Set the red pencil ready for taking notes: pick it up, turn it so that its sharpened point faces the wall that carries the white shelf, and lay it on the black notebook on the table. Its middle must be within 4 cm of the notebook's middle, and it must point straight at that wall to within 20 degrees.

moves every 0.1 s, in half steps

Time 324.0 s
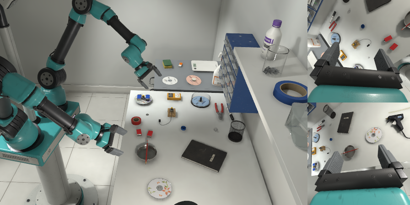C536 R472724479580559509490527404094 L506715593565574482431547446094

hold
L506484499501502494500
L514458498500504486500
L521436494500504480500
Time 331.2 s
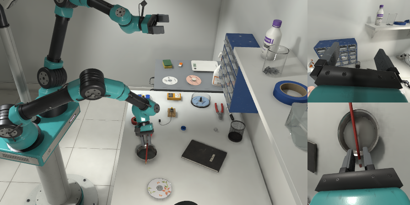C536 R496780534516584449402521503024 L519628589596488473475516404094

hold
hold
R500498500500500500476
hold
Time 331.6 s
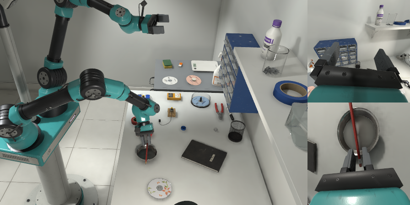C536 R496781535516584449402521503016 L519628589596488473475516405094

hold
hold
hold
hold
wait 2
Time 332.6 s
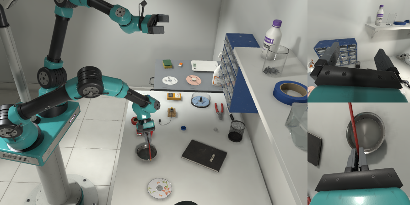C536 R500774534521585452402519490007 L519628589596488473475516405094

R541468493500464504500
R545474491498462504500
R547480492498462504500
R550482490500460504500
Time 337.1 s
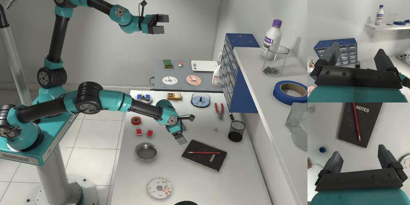C536 R544756526550586499498500400094 L519628589596488473475516405094

hold
hold
hold
hold
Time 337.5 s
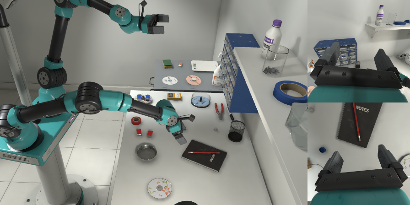C536 R544756526550587499498500400094 L519628589596488473475516405094

hold
hold
hold
hold
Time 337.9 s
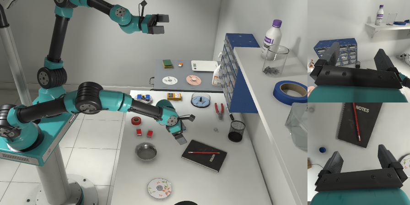C536 R544756526550587499498500400094 L519628589596488473475516405094

done
